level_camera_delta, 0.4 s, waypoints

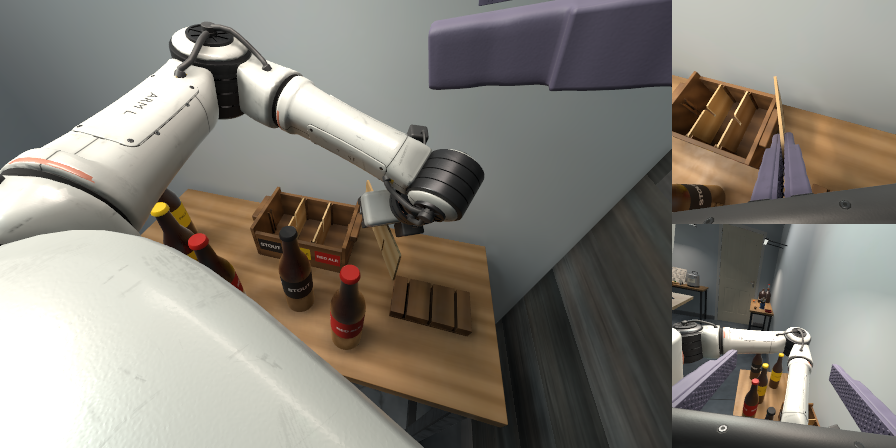R 82 27 189, -86 22 46, 45 -9 89, 128. L 87 389 384, -11 79 60, 98 0 19, 3. Base. Camera 1361, 0 73 69, 100 0 0

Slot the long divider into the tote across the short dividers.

R500500500 L428489550500449501497 B500500500
